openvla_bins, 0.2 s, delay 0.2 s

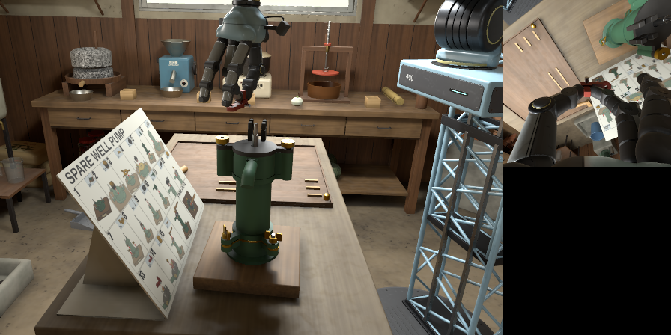R -21 -171 926, -5 94 33, -56 24 -79, 7, tips 0 -16 175, 30 96 176, 0 14 178, -30 95 176. Base. Camera 1392, 2 -93 -37

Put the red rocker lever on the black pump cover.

137 133 88 128 95 116 0 128 128 128 128 128 128 128 128 128 128 128 128 128 128 128
